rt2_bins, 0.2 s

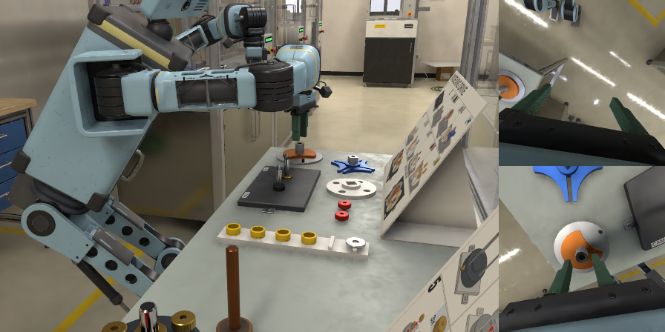R 521 -5 70, 0 1 -100, -56 -83 0, 38. L 406 261 176, 0 1 -100, 0 100 1, 110. Base. Camera 310 -1318 422, 5 95 -32, 100 -5 -1

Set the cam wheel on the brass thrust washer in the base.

0 128 128 119 128 128 128 168 128 128 128 128 128 128 0 128 128 128
